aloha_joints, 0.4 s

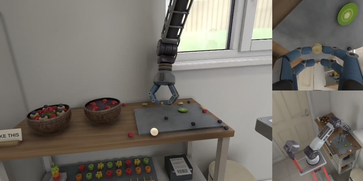R joints 76 54 95 17 49 121, 395 -500 65, 15 31 -94, -86 51 3, 22, tips 18 -20 131, 18 18 131, -18 15 129, -18 -15 129. Torso joints 524. Camera 559 118 329, -8 -95 -29, -99 10 -5
[1.330, 0.942, 1.654, 0.301, 0.847, 2.117, 0.18, 0.018, -0.020, 0.131, 0.018, 0.018, 0.131, -0.018, 0.015, 0.129, -0.018, -0.015, 0.129, 0.524]

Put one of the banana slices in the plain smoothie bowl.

[1.166, 0.945, 1.490, 0.226, 1.043, 2.321, 0.06, 0.018, -0.018, 0.130, 0.018, 0.014, 0.129, -0.018, 0.015, 0.130, -0.018, -0.015, 0.130, 0.523]
